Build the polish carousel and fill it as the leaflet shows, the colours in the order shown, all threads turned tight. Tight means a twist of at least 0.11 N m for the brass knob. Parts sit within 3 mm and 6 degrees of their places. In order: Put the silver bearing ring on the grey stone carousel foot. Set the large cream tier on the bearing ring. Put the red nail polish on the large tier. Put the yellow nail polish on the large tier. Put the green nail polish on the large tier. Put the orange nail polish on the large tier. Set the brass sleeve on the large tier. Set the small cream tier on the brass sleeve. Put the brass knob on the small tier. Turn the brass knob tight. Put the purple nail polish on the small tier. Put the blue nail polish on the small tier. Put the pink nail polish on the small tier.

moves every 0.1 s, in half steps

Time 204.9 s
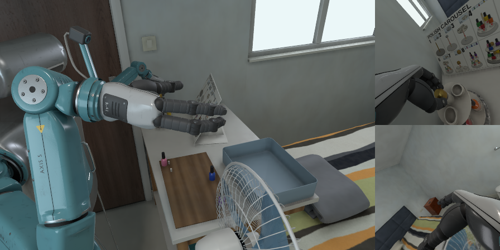C530 R502543340584518550550506414096t515488623i521606624m504606625e448600307 L453654608502600503420503441021t515472624i524437625m507435625e387626541

L500502498500578500500t501496499i499503499m500502499
L500502498500572500500t501500500i500499500m500499500
L498500500500526500500t500501500m500499500
L498500502500466500500t500501500i500498500m500498500
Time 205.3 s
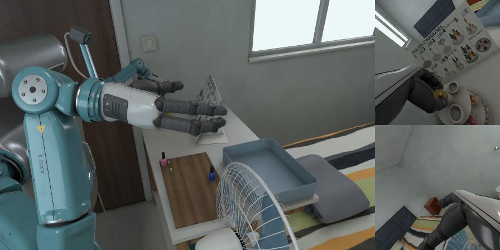C530 R502543340585518550550506414096t515488623i521606624m504606625e448600307 L453654608503600501405503468024t515473624i524436625m507434625e391618543

L498500500500430500500t500502500i500498500m500498500
L498500500500420500500i500498500m500498500
L500500500500416500500t500501500i500498500
L502500500500410500500
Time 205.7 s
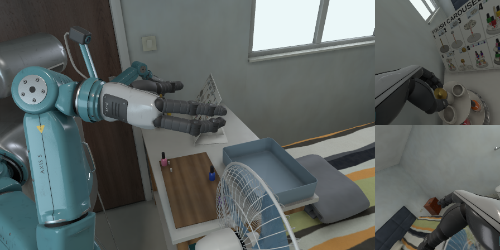C530 R502543340585518550550506414096t515488623i521606624m504606625e448600307 L452654608501600502439503421028t515475624i524433625m507431625e386626541

L502498500500402498500
L502500500500396498500e550498497
L502500500502398500500i500501500
L502500500502402500500i500499500
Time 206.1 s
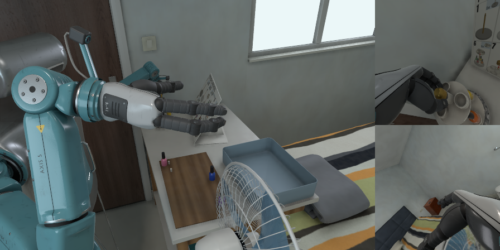C530 R502543340585518550550506414096t515488623i521606624m504606625e448600307 L453654608500600503507503400028t515475624i524433625m507431625e395626540

L500498502500408500500t500496500i500503500m499504500
L500500502500418500500m499505500
L502500500500428500500i500503500m500504500
L502498500500456502500m500500499
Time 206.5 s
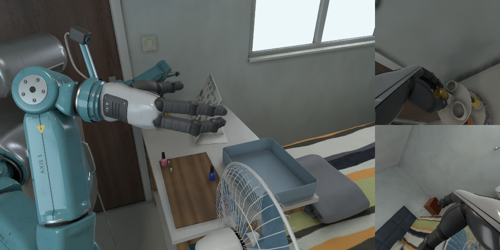C530 R502543339585518550550506414096t515488623i521606624m504606625e448600307 L453654608498600502560503420023t515473624i524435626m506435625e414619537

L500498500500510502500t501494499i499503499m500501499
L500500498500552500500t502490497i499505498m500504498
L500500498500578498500e410550514
L500500500500594498500t500490498i499507499m500505499
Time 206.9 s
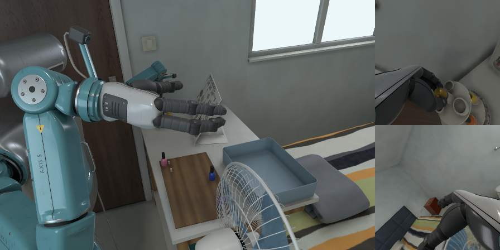C530 R501543340584518550550506414096t515488623i521606624m504606625e448600307 L452654608499600503525503403021t516471624i524435625m506435624e405623538

L498498500500604500500
L498498500500608500500
L498500500500606500500
L500500500500598498500t500492498i499505498m500504499
